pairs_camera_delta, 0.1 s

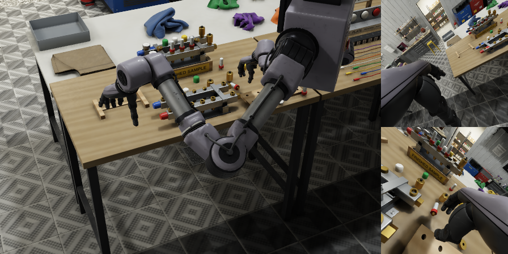R 258 -231 2318, -1 79 61, -47 -55 69, 46, tips 15 16 124, 23 77 125, 5 77 125, -11 40 66, -27 38 59. L -193 -44 1490, 1 79 61, 56 51 -66, 96, tips 15 12 123, 26 -105 124, 5 -106 125, -16 -106 122, -40 -102 103. Base. Camera 1335, -1 -79 -61

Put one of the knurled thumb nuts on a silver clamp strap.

R: position x=+24 y=-2 z=+18 rotation rx=+0.4 ry=+12.9 rz=+9.5 grip=+1 thumb thumb_x=+0 thumb_y=+0 thumb_z=+0 index index_x=+0 index_y=+0 index_z=+0 middle middle_x=+0 middle_y=+0 middle_z=+0 ring ring_x=+0 ring_y=+0 ring_z=+0 little little_x=+0 little_y=+0 little_z=+0 | L: position x=+0 y=+0 z=+0 thumb thumb_x=+0 thumb_y=+0 thumb_z=+0 | base forward=+0 left=+0 turn_left=+0.0
